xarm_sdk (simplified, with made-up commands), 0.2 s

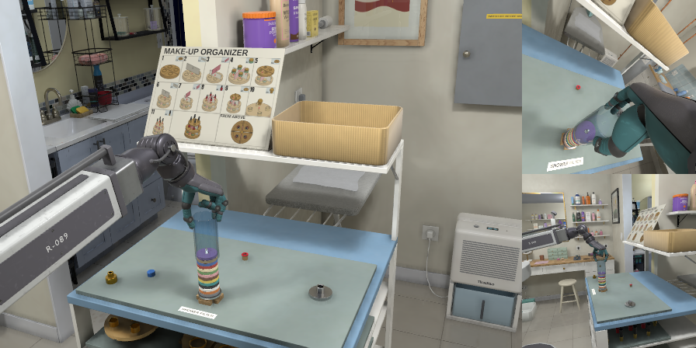R 667 -58 237, -1 0 -100, 90 -43 -1, 53, tips 16 13 122, 24 80 123, 7 80 123, -8 28 65, -17 31 57. Base. Camera -277 -718 775, 83 44 -35, 46 -89 -4
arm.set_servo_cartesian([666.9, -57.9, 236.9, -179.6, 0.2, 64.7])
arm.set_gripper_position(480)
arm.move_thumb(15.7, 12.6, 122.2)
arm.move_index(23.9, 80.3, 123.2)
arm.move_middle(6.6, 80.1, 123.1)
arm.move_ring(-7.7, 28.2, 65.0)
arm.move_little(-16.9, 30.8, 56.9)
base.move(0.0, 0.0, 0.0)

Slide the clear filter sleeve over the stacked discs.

arm.set_servo_cartesian([667.5, -57.8, 209.5, -179.7, 0.1, 64.7])
arm.set_gripper_position(346)
arm.move_thumb(16.4, 28.0, 119.2)
arm.move_index(22.9, 70.7, 122.0)
arm.move_middle(6.5, 70.4, 121.2)
arm.move_ring(-7.9, 28.2, 63.7)
arm.move_little(-16.3, 31.0, 57.6)
